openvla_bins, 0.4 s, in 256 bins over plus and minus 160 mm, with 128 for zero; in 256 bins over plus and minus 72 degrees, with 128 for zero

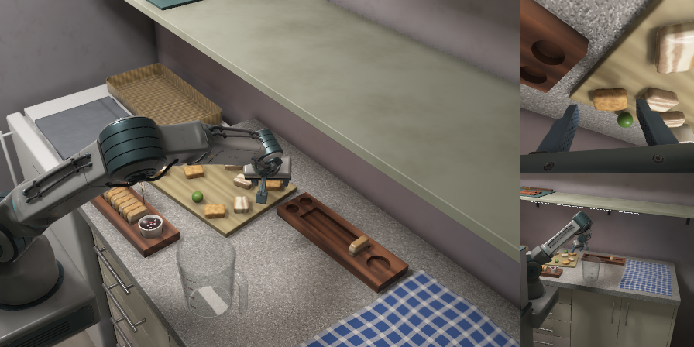R 27 20 1490, 9 32 94, -100 0 10, 64. Base. Camera 979, 0 -80 -60

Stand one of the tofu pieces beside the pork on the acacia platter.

127 129 135 133 126 131 149 128 128 128
